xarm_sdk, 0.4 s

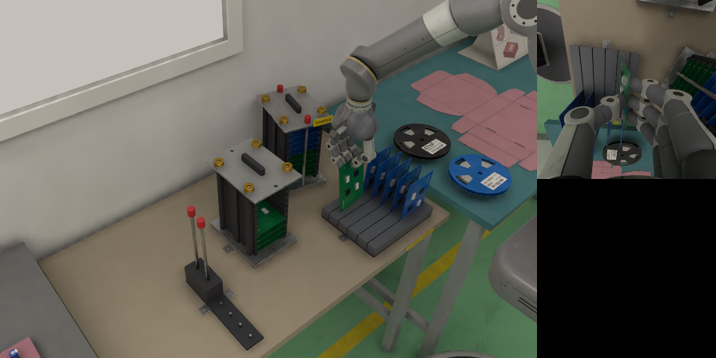R 610 57 964, 1 -5 -100, 100 6 1, 0, tips 0 -10 175, 30 9 177, 0 9 178, -30 9 178. Base. Camera -55 920 1826, 57 -49 -66, -64 -77 1
arm.set_servo_cartesian([609.6, 57.1, 964.5, 179.6, 3.1, 93.6])
arm.set_gripper_position(0)
arm.move_thumb(0.0, -10.2, 175.1)
arm.move_index(30.3, 9.1, 177.5)
arm.move_middle(0.0, 8.8, 177.7)
arm.move_ring(-30.3, 8.7, 177.5)
base.move(0.0, 0.0, 0.0)

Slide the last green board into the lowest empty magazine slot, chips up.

arm.set_servo_cartesian([539.7, 120.1, 986.0, 186.4, 22.1, 118.6])
arm.set_gripper_position(2)
arm.move_thumb(0.0, 10.5, 164.3)
arm.move_index(30.3, -0.5, 172.8)
arm.move_middle(0.0, -3.1, 172.7)
arm.move_ring(-30.3, -1.6, 173.1)
